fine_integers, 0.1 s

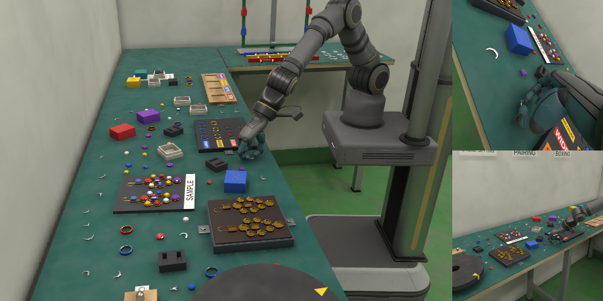R 457 376 2, 0 0 -100, 81 58 0, 6, tips 15 26 91, 15 50 91, 5 37 55. Base. Camera 496 1337 504, 2 -90 -45, -100 -2 0
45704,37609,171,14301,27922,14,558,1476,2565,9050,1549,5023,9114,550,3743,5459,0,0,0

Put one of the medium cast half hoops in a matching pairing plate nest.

45787,37502,2604,14419,27853,0,0,1541,2973,8854,1605,4657,8950,550,3768,5412,1,0,0
